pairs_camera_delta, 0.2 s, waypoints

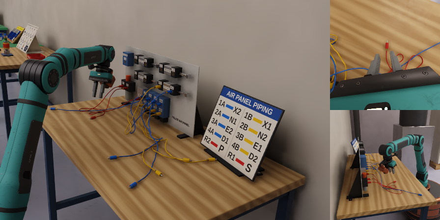R -350 -76 1706, -17 98 -5, -94 -15 31, 28. Base. Camera 617, 5 -95 -32

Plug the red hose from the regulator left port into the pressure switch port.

position x=-8 y=+27 z=-9 rotation rx=+0.6 ry=+14.4 rz=+4.4 | base forward=+0 left=+0 turn_left=+0.0
